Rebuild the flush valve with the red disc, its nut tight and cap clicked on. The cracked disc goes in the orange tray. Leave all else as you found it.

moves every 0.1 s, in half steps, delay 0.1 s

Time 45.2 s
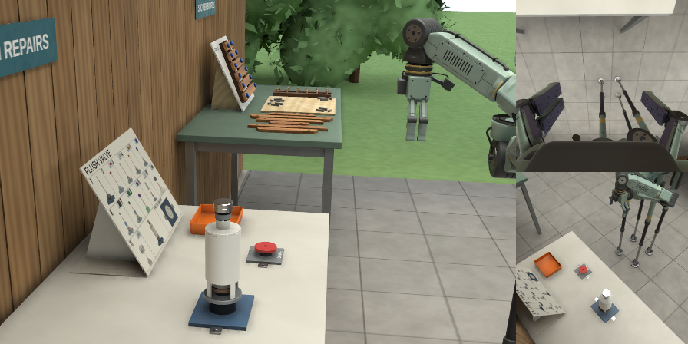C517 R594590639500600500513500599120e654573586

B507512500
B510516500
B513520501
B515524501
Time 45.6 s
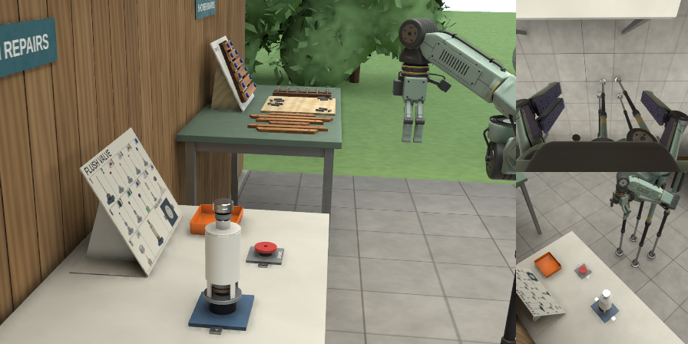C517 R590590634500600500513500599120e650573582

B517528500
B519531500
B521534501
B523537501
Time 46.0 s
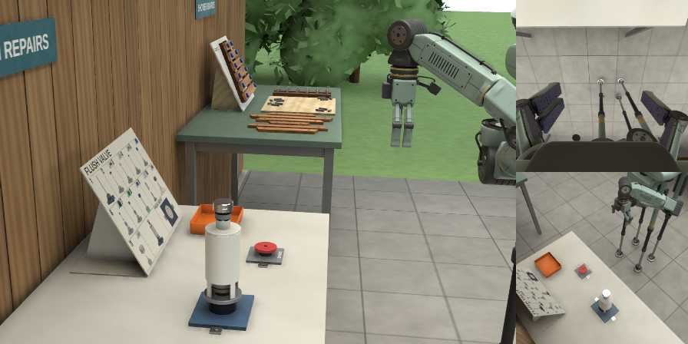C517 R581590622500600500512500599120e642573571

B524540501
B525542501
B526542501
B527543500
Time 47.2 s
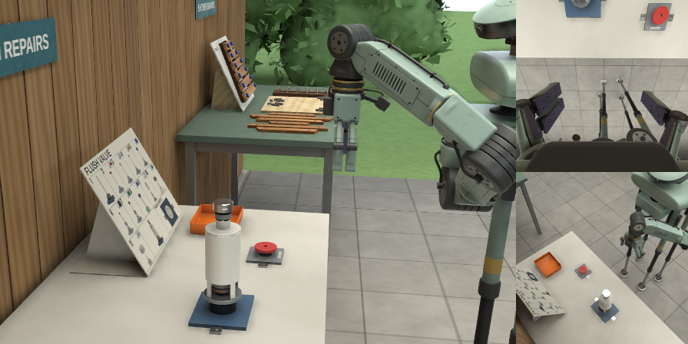C517 R542591571500600500512500599120e603573521

B518529500
B515525501
B513521501
B511517500
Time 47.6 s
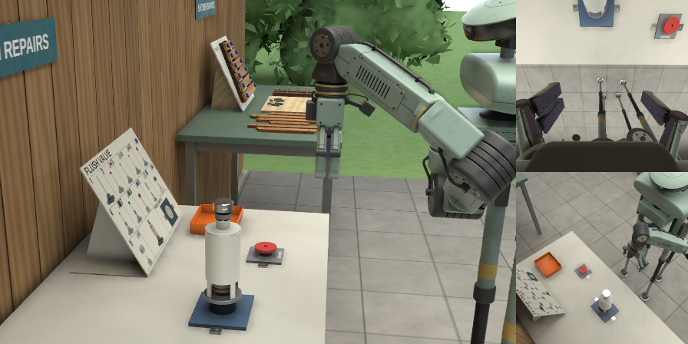C517 R533591560500600500512500599120e594573509

B508513500
B505509500
hold
hold
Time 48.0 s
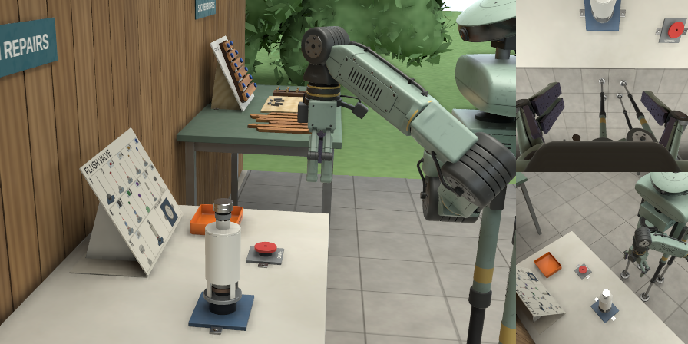C517 R530590555500600500512500599120e589573503

hold
hold
hold
E496505
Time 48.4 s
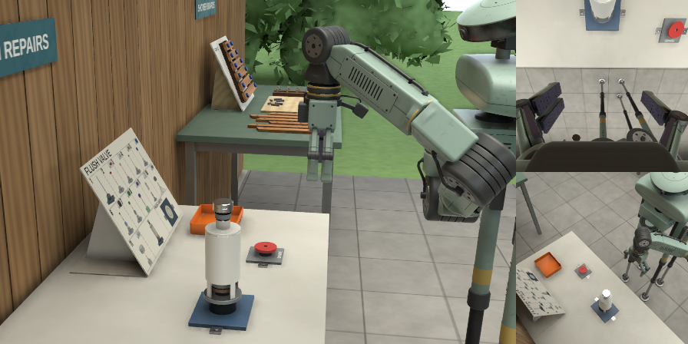C517 R530590555500600500512500599120e590573503

E483526
E464554
E450576
E449578
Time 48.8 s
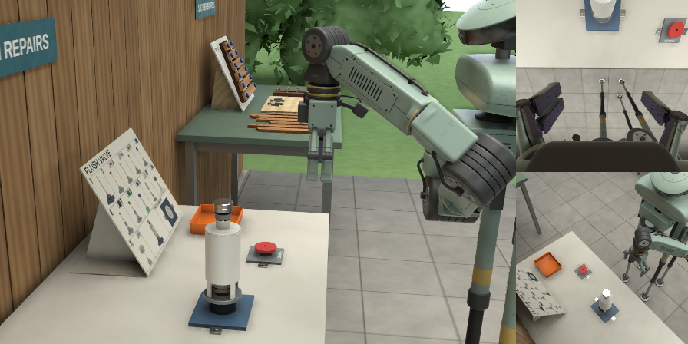C517 R530590555500600500512500599120e589573503

E462559
hold
hold
hold
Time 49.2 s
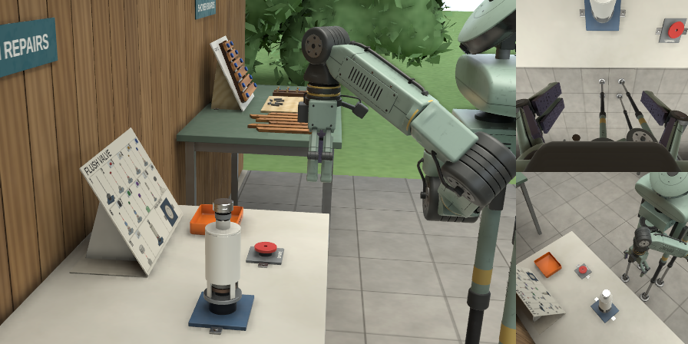C517 R530590555500600500512500599120e589573503

hold
hold
hold
R478502502500500500460
R450504506500500500460
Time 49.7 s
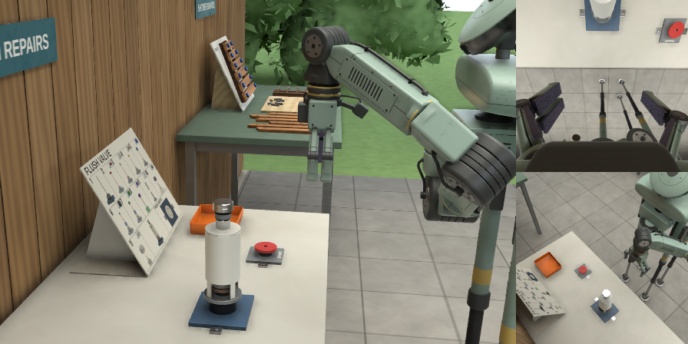C517 R529590555500600500512500599120e589573503

R421506511500500500460
R403508513500500500460
R395510514500500500460e423492533
R389512512500500502463e422492539
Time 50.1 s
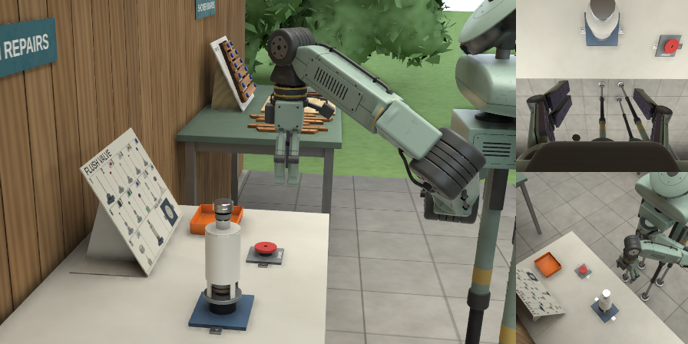C517 R511592558501600500512499599096e577572507

R391516512498500502500e424498541
R399518513e428502540
R419520511e443506532
R444520506e464508522
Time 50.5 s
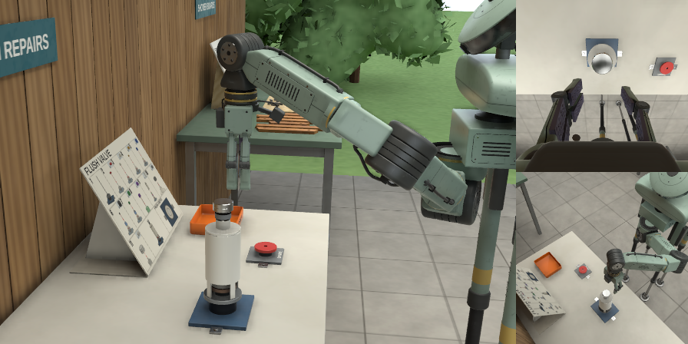C517 R489595561501600500512500599064e560571516

R464518504e479508512
R478512502
R490506501
R498502500
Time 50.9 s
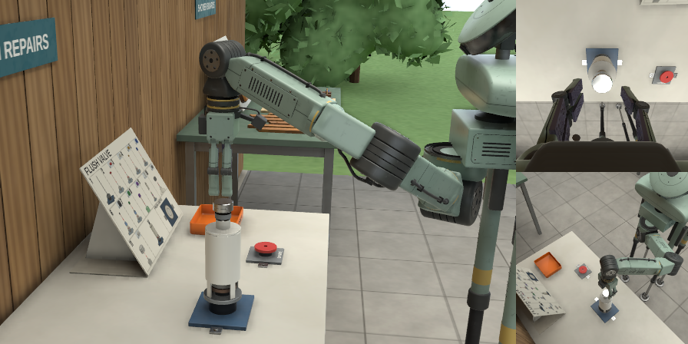C517 R482599561501600500512500599064e554572520

hold
hold
R500514500
R500530500
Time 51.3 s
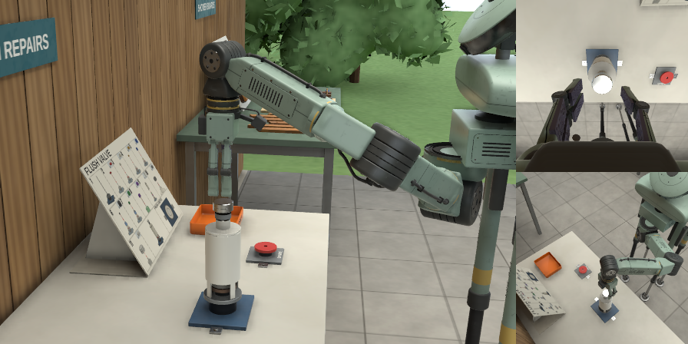C517 R482599561500600500512500599064e554573520

R500536500
R500532500
R500524500
R500516500500500500466
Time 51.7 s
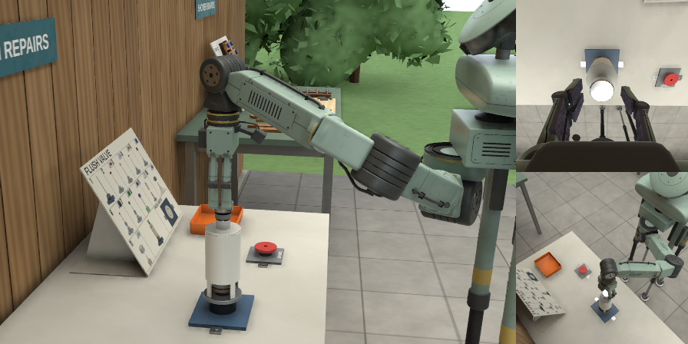C517 R482606561500600500512500599064e554576517

R500510500
hold
hold
hold
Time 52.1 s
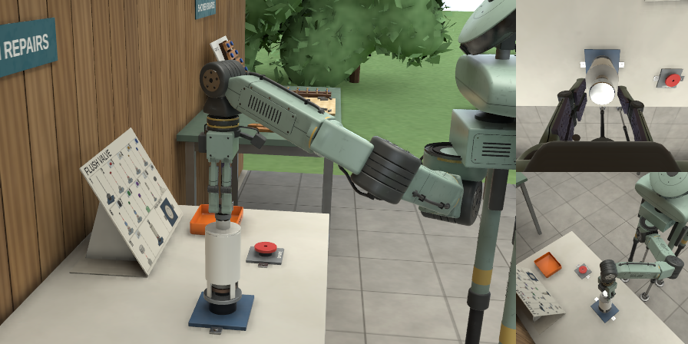C517 R482608561500600500512500599049e554578517

hold
hold
hold
hold
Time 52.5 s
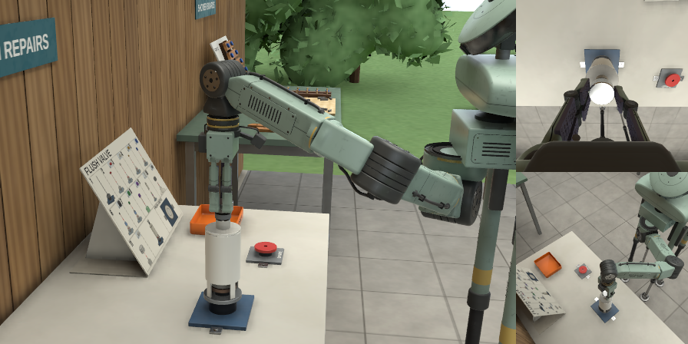C517 R482608562500600500512500599040e554578517

R500480500e503486506
R504462500e505476509
R518462498e512480501
R531482492e525494485
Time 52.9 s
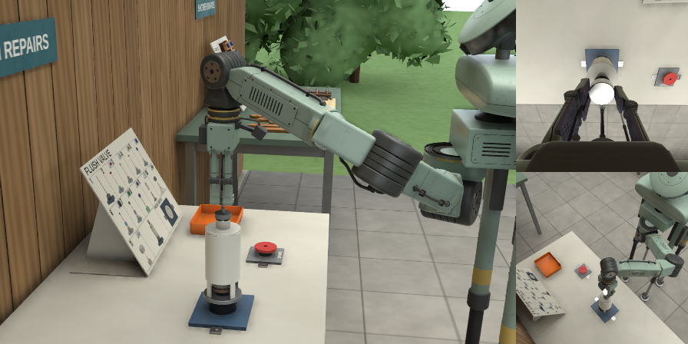C517 R483603561500600500512500599040e554575518

R551514488e541508467
R565544487e553524454
R569564486e559536449
R563576487e553544454
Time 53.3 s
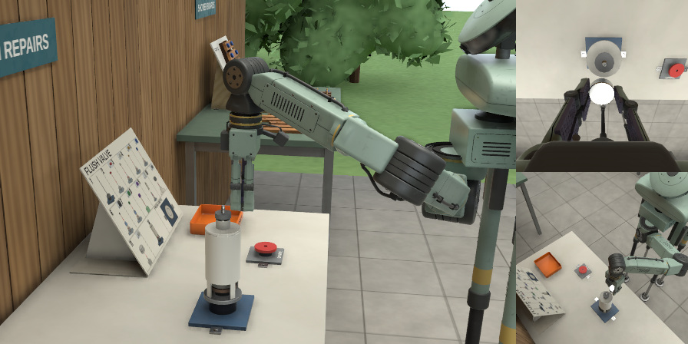C517 R494608559499600499512501599040e563576511

R557586490e548548458
R551590490e553532466
R543594491e552514476
R538596494e542522479
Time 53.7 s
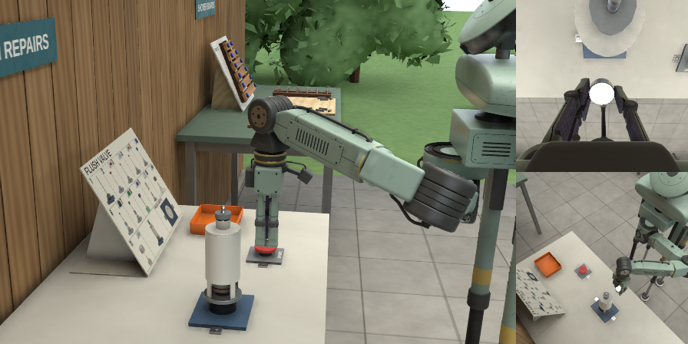C517 R506627557500600499512501599040e574585503

R530598495e532538478
R524598495e522546481
R518598496e514550484
R512592497e511548487
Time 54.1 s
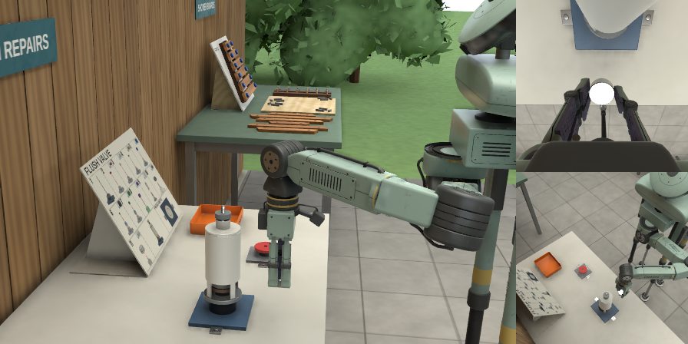C517 R512648555500600500512500599040e581592498

R508578499e505540491
R504558500e502526496
R502540500
R500526500500500500520
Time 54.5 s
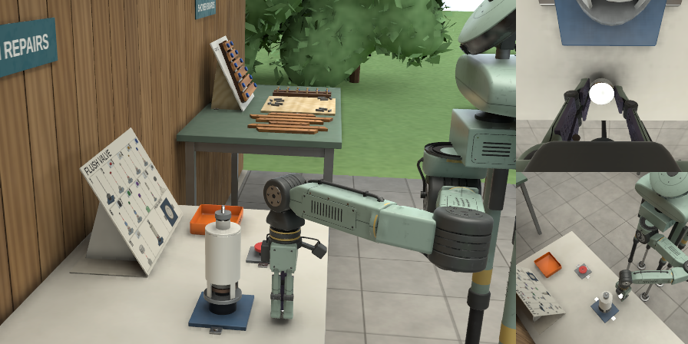C517 R514664555500600500512500599040e582600496

R500512500
R500504500
hold
hold
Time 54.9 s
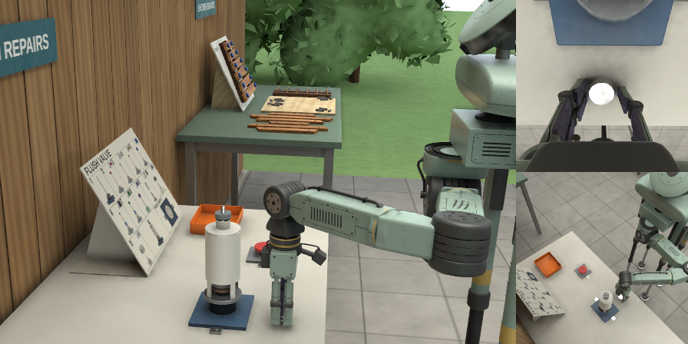C517 R514666555500600500512500599056e582602496

hold
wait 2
R500478500500506500500
R498450500500514500500
R496426500500522500500e500466504
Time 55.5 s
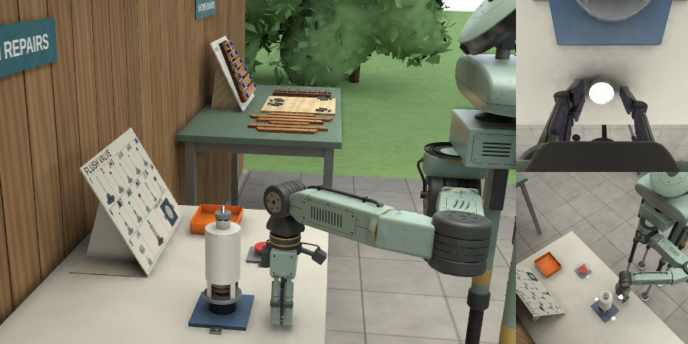C517 R514665555500600500514500599060e582602496

R496410500500530500488e501460506
R494406503502534500500e497462508
R490412503502536500500e491468509
R488418501500536500500
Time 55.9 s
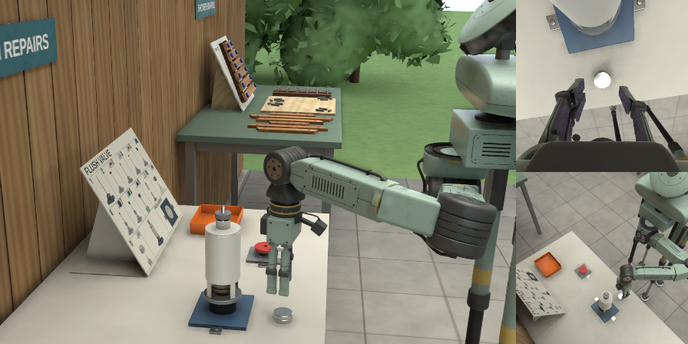C517 R513646555500600500534500594054e582594498

R488424503500536498500
R484426504500536498500
R482428504500536500500e484456518
R478430504500536500500e491440523
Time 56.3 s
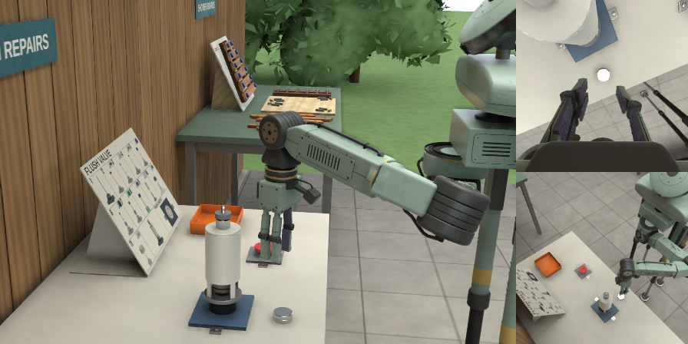C517 R510629556500600500558500582048e578589500

R476430505500536500500e484454522
R472432505500536500500e470472521
R468436506500534500500e462480522
R461438508500534500500e455482527
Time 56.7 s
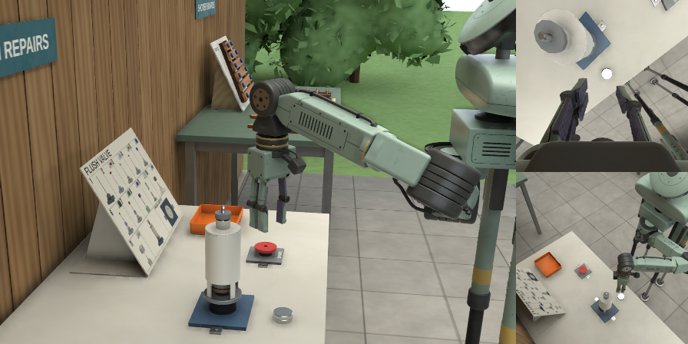C517 R505614557500600500577500563048e574579505

R453444509498534500500e451482532
R441454511498534500500e444486536
R431472514500534500500e440494539
R433508513500532500500e445510530
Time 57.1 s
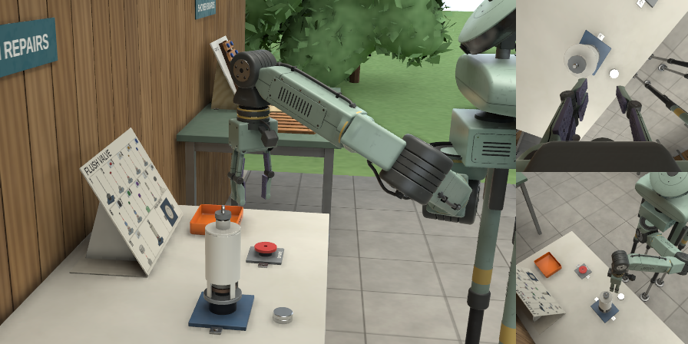C517 R495601559500600500591500541048e563575512

R443538510498528502500e456524519
R463550508500522502500e474528505
R480550504500516502500
R494540501500510502500
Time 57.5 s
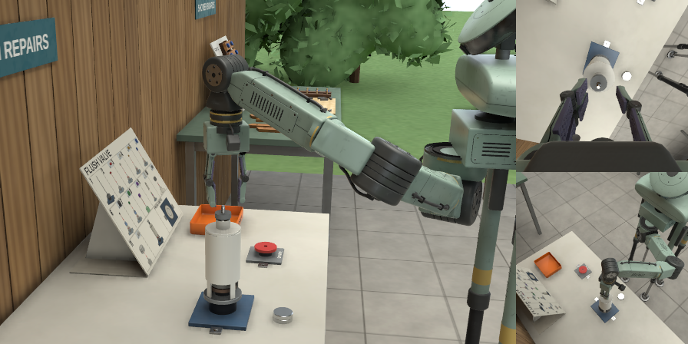C517 R483606561501600500598499521048e554579516

R498526500500506502473
R500514500e504498498
Re508488499
hold
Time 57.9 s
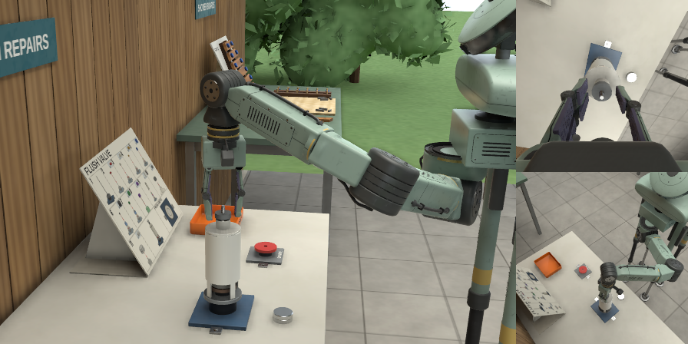C517 R482613561500600500599500515044e554582515

hold
hold
hold
hold
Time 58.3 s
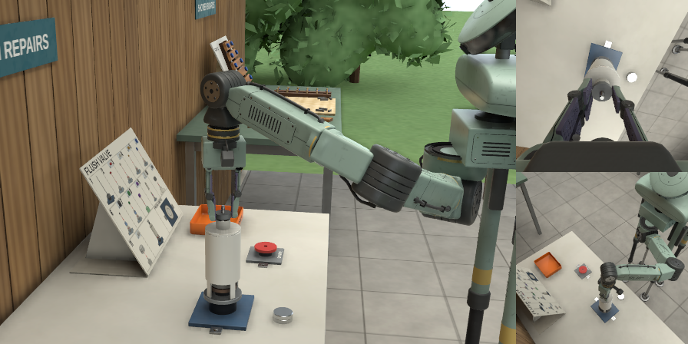C517 R482613561500600500599500515032e554581515

R500500500500454500500e506488501
R500500500500410500500
R500500500500394498500e513470507
R500500500500394498500
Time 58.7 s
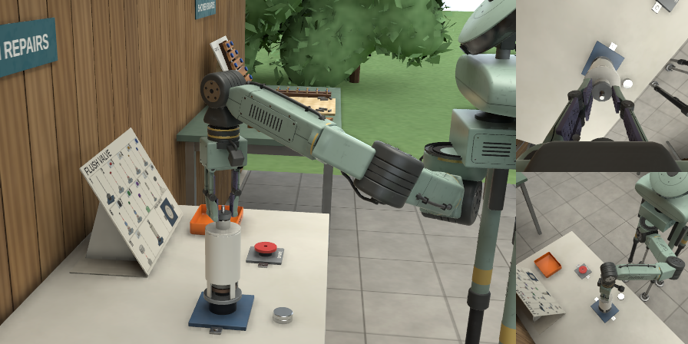C517 R482613561500600500588500547032e555579515

R500500500500392498500e515466508
R500500500500392498500
R500500500500392500500e502492502
R500500500500392500500
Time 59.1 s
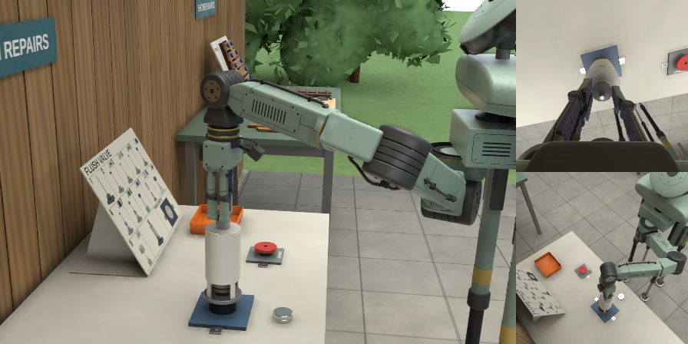C517 R482613561500600500526500596032e558571517

R500500500500392500500e498504500
R500500500500390500500
R500500500500392500500e496506498
R500500500500392500500
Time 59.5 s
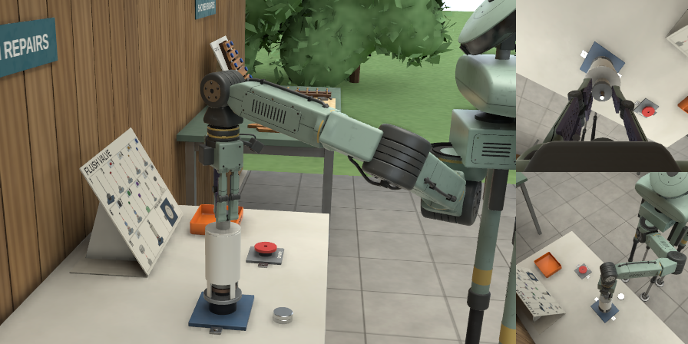C517 R482613561500600500448500585032e558571517

R500500500500392500500e498504498
R500500500500392500500
R500500500500390500500e500506498
R500500500500392500500
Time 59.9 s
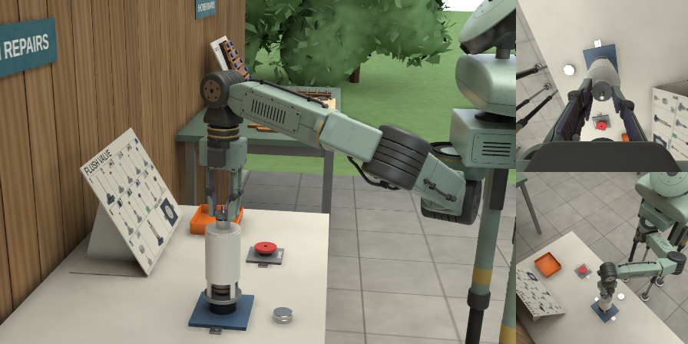C517 R482613561500600500402500521032e558571517

R500500500500392500500
R500500500500398500511
R500500498500436500500
hold
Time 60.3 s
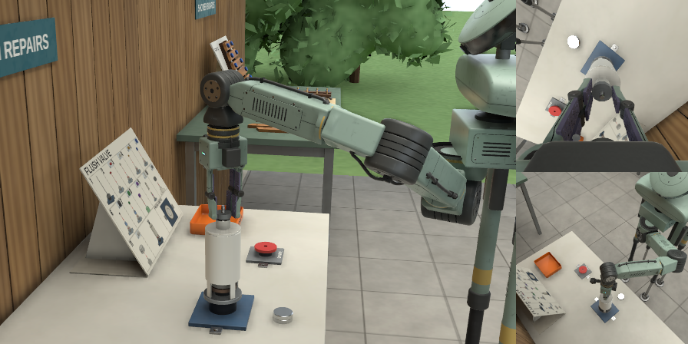C517 R482613561500600500417500445033e559569518

R500500500500496500500
R500500500500506500500
R500500500500544500500e496508496
R500500500500584500500
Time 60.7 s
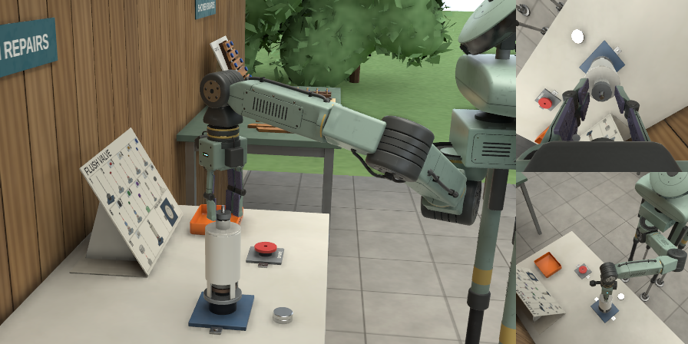C517 R482613561500600500422500438043e559569518

R498500502500602500500e487530491
R498500500500606500500
R500500500500606500500e487530493
R500502502500606500500
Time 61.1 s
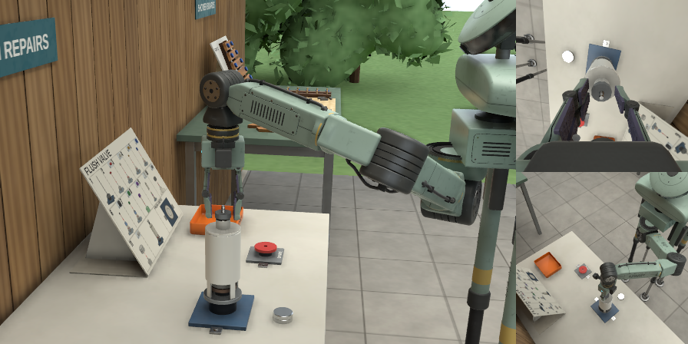C517 R482613561500600500400500503043e557575516

R500500502500604500500e487528495
R500500500500604500500
R500500500500604500500e498508498
R500500500500602500500e502494502
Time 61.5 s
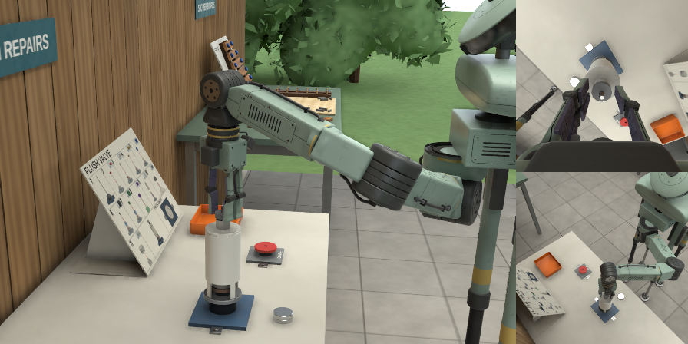C517 R482613561500600500432500574043e554581515

R502500500500602500500e498504500
R500500500500604500500e502496500
R500500500500604500500e502496500
R500500500500604500500e498504500
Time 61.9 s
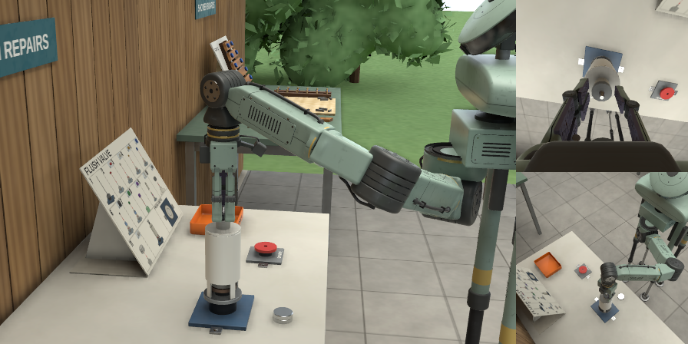C517 R482613561500600500503500600043e554581515

R500500500500602500500e502498500
R500500500500604500500e500500500
R502500500500604500500e502498500
R500500500500604500500e502498500
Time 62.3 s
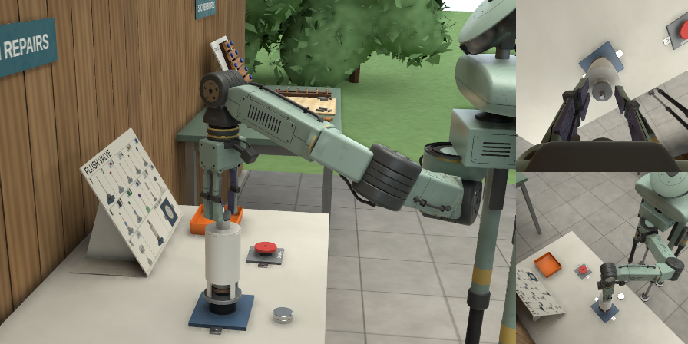C517 R482613561500600500573500568043e554581515

R500500500500604502500e498506498
R500500500500606502500e502498500
R500500498500604500500e500496502
R500500498500602500500e496504500
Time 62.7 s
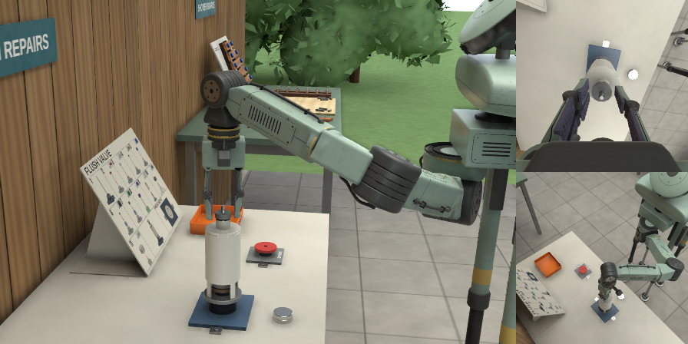C517 R482613561500600500600500496043e554581515

R500500500500602500500e502496500
R500500500500606500500e500500500
R500500500500604500500e500500500
R498500500500602500500e502498500
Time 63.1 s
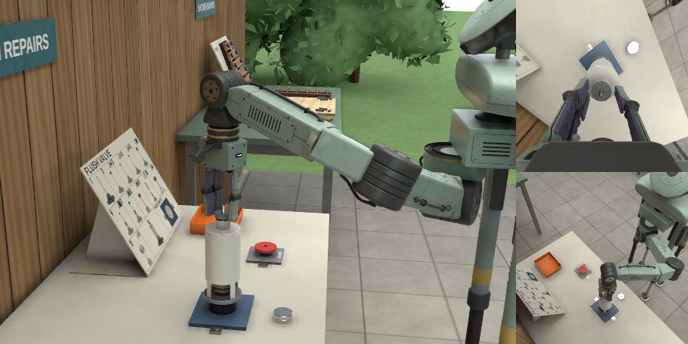C517 R482613561500600500567500426043e554581515

R500500500500604502500e498506498
R500500500500596502478
R500500500500564500500
R498500500500528500500
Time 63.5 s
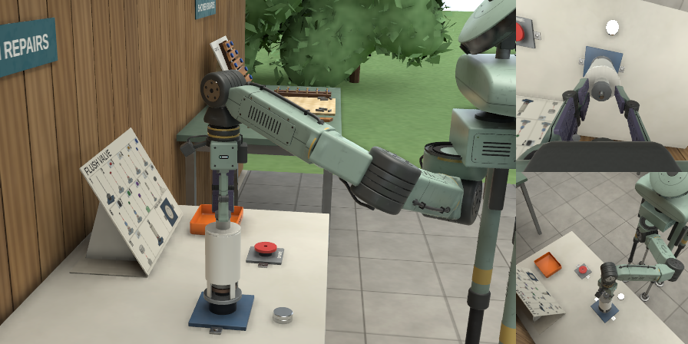C517 R482613561500600500498500400043e553583515

R500500500500508500500
hold
hold
hold
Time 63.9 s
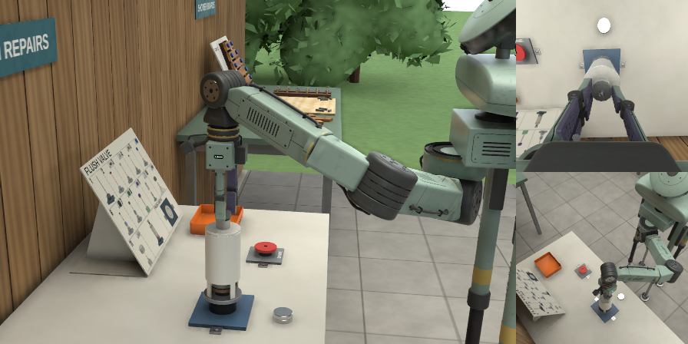C517 R482613561500600500485500401032e552584515

hold
R500500500500456500500e508482501
R500500500500412498500
R500500500500394498500e513472505
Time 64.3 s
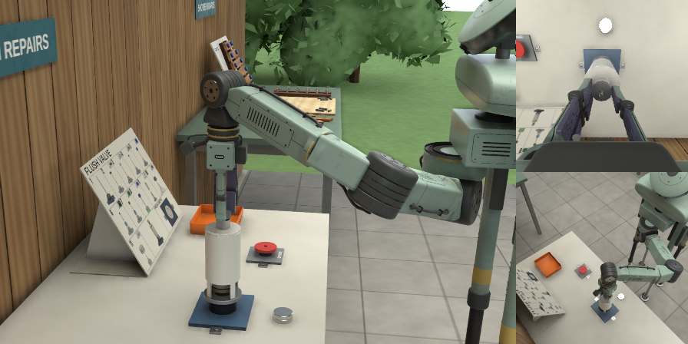C517 R482613561500600500497500400032e553583515

R502500500500396500500
R500500500500396500500e515470504
R500500500500396500500
R500500500500396500500e515466508
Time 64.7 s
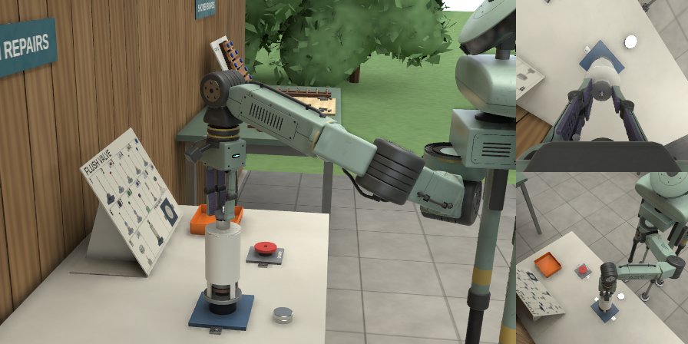C517 R482613561500600500569500428032e556577516

R500500500500394500500
R500500500500394500500e502492502
R500500500500394498500
R500500500500396498500e496502500
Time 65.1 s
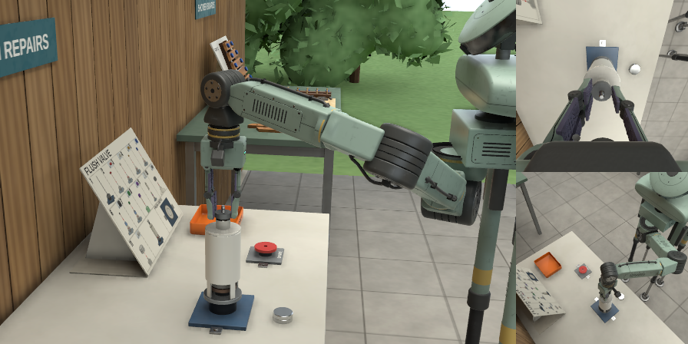C517 R482613561500600500600500500032e558572517

R500500500500394498500
R498500500500396498500e496506500
R498500500500398498500
R498500500500394500500e498500502
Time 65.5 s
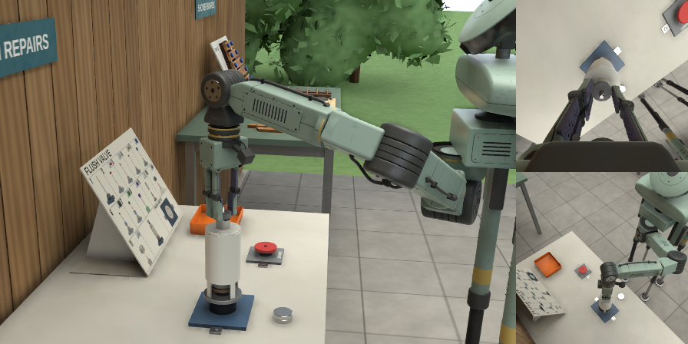C517 R482612561500600500571500570032e558572517

R498500500500392500500
R498500500500396500500e498504498
R498500498500396500500e498508496
R498500498500398500500
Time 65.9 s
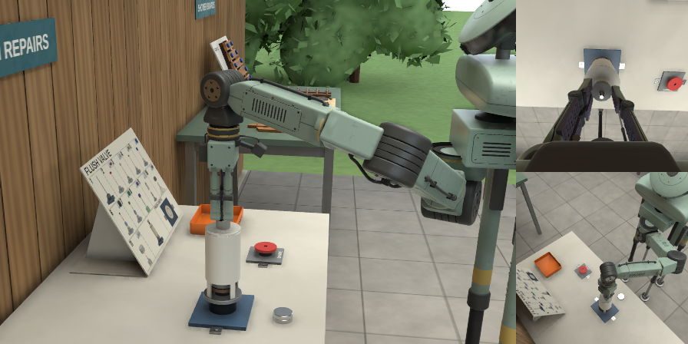C517 R482612562500600500499500600032e558572517

R498500498500396500500e500500500
R498500498500394500500
R500500498500392500500e498506498
R500500498500392500500
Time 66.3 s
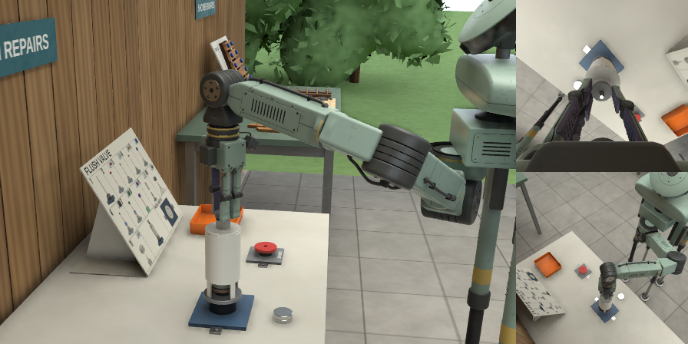C517 R482612562500600500429500571032e558571517

R500500498500396500500e500504498
R500500498500398500500
R500500498500396500500
R500500498498394500500e502494502
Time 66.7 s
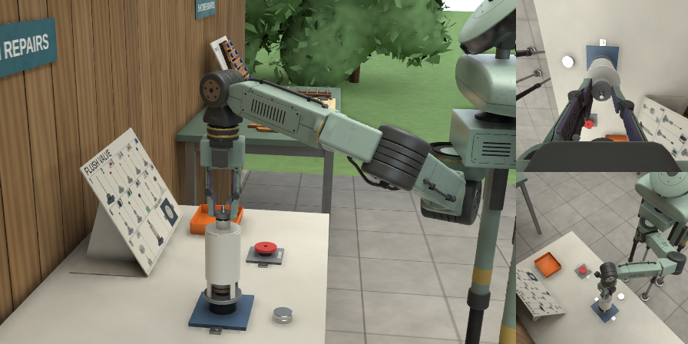C517 R482612561500600501400500499032e558572517

R500500498498400500511
R500500498500440500500
hold
R500500500500498500500
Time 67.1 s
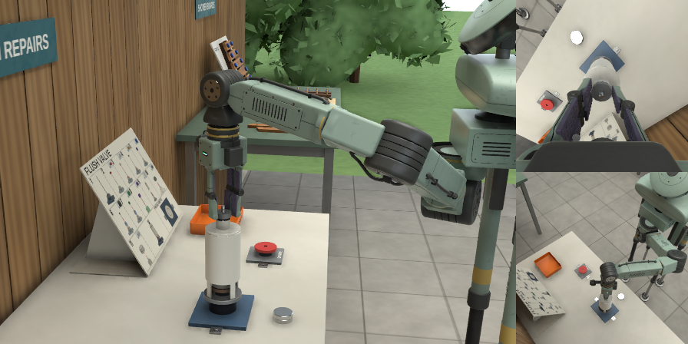C517 R482612561500600500422500438036e559570517

R500500500500508500500
R500500500500544500500
R500500502500582500500
R500502502500600500500e487528493
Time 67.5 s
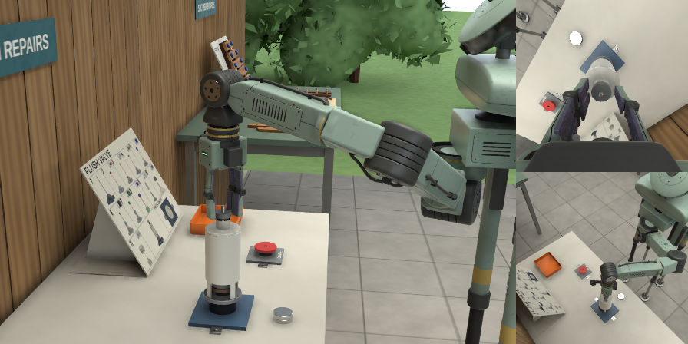C517 R482612561500600500414500449043e558571517

R500500500500602500500
R500500500500604500500
R500500500500604500500e486526498
R500502500500604500500
